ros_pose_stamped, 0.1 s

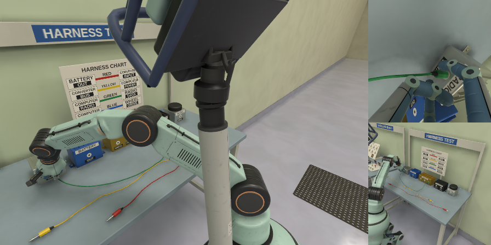R 610 394 48, 46 1 -89, 89 0 46, 38, tips 0 28 102, 23 13 147, -23 13 147. Base. Camera -201 460 638, 61 -64 -46, -71 -70 2
pose: {position: {x: 0.6099, y: 0.3941, z: 0.0481}, orientation: {x: 0.685, y: 0.689, z: 0.171, w: 0.164}}
gripper: {position: 0.0385}
thumb: {thumb_x: 0.0000, thumb_y: 0.0281, thumb_z: 0.1022}
index: {index_x: 0.0234, index_y: 0.0130, index_z: 0.1468}
middle: {middle_x: -0.0234, middle_y: 0.0130, middle_z: 0.1466}
base: {forward: 0.0000, left: 0.0000, turn_left: 0.000}

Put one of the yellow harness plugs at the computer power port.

pose: {position: {x: 0.5902, y: 0.3951, z: 0.0738}, orientation: {x: 0.663, y: 0.710, z: 0.177, w: 0.159}}
gripper: {position: 0.0388}
thumb: {thumb_x: 0.0000, thumb_y: 0.0280, thumb_z: 0.1023}
index: {index_x: 0.0235, index_y: 0.0132, index_z: 0.1469}
middle: {middle_x: -0.0244, middle_y: 0.0136, middle_z: 0.1463}
base: {forward: 0.0002, left: 0.0000, turn_left: 0.000}
